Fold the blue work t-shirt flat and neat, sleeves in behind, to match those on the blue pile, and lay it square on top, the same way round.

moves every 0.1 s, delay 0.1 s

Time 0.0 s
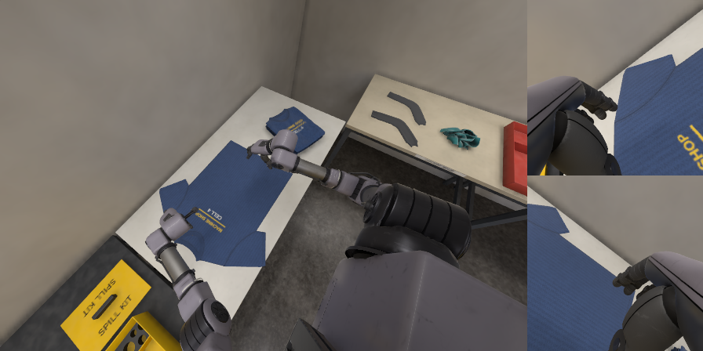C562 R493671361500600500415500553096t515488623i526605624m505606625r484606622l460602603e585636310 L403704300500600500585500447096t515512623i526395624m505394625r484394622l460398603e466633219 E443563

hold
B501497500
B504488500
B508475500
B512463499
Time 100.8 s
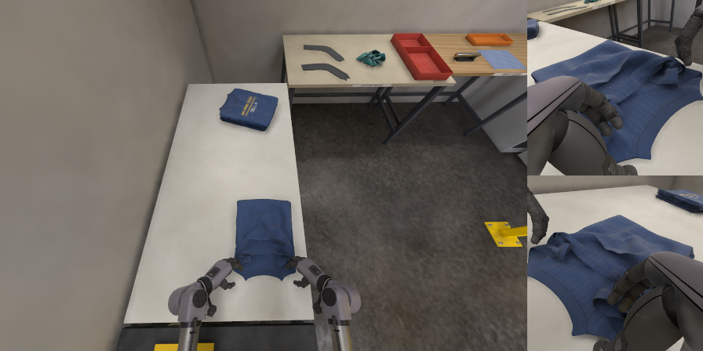C563 R530705243459589482458499591044t515517625i523577626m505577625r487577622l466577609e550635156 L472705241542589483460501408044t515483625i523424625m505423625r487423622l466423609e454635154 E500563

R502487501501500502500 L498487501501500498500
R503487502501500502500 L498487501501499498500
R504486503501501502500 L497486503501499498500
R505486504501501503500 L497486505501499497500
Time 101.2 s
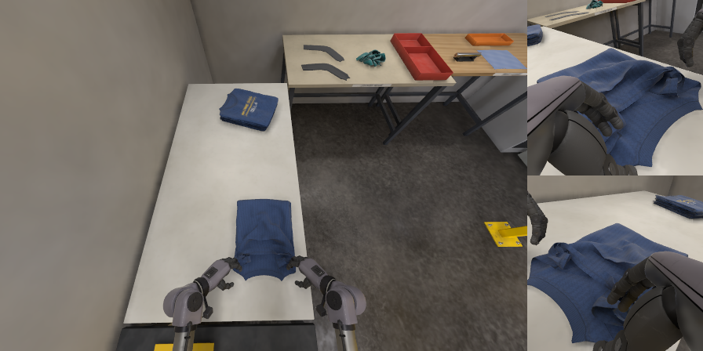C563 R531699244456588484459496591044t515517625i523577626m505577625r487577622l466577609e554635154 L471699242544588485461504408044t515483625i523424625m505423625r487423622l466423609e452634152 E500563

R503488505502501502500 L497488505
R502492504 L498492504501499498500
R501496502501500501500 L499496502501500499500
R501499501500500501500
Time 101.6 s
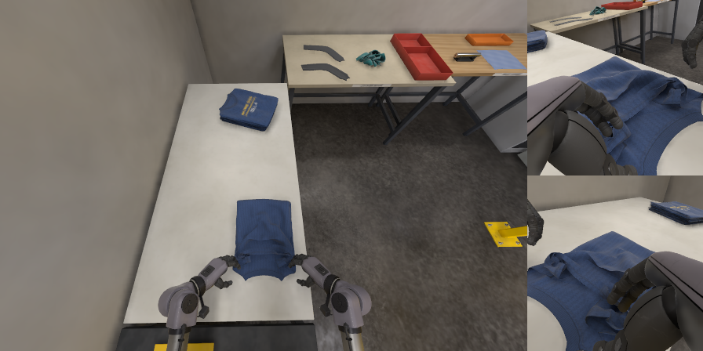C563 R532695246454588486459494591044t515517625i523577626m505577625r487577622l466577609e557634154 L470695243547588487462506408044t515483625i523424625m505423625r487423622l466423609e448634152 E500563

hold
L500500500
R500499500 L499499500
R500495500e500495500 L500495500e499495500
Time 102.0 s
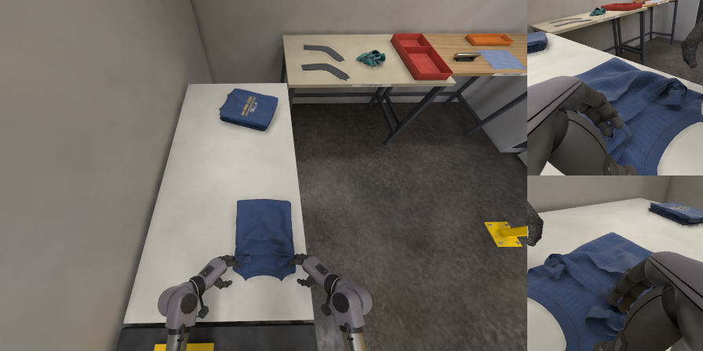C563 R532695246454587485460494591044t515517625i523577626m505577625r487577622l466577609e558634154 L470695243546588487462506408044t515483625i523424625m505423625r487423622l466423609e448634152 E500563

R500487500e500487500 L500487500e500487500
R500479500e499480500 L500479500e501480500
R500474500e499477499 L500474500e501477499
R500473500e499477499 L500474500e501477499
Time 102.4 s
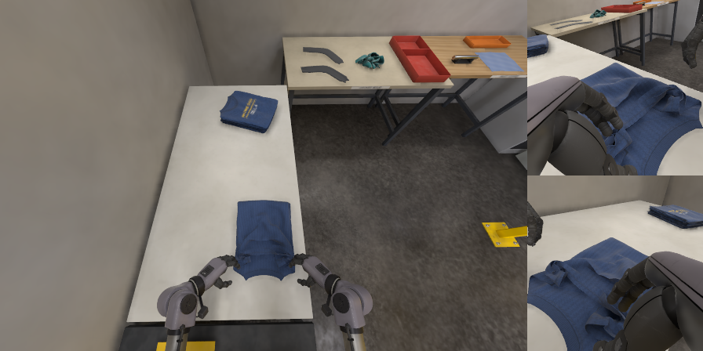C563 R532694246454588485460494591044t515517625i523577626m505577625r487577622l466577609e558634154 L470694243546588487462506408044t515483625i523424625m505423625r487423622l466423609e448633151 E500563

R500476500e500478500 L500476500e500478499
R500479500e500479500 L500479500e500479500
R500485500e500480501 L500484500e499480501
R500492500e500486502 L500492500e499486501
